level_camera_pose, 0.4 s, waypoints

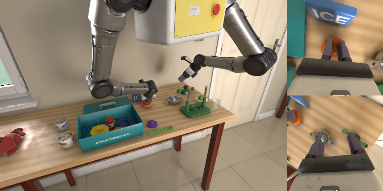R 260 407 1024, -54 77 35, 55 0 83, 70. L -12 521 930, -19 78 60, 95 0 31, 20. Base. Camera 568, -2 46 89, 100 5 0
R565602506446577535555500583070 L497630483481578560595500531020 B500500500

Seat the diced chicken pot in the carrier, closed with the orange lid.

L478610467474578557591500542011
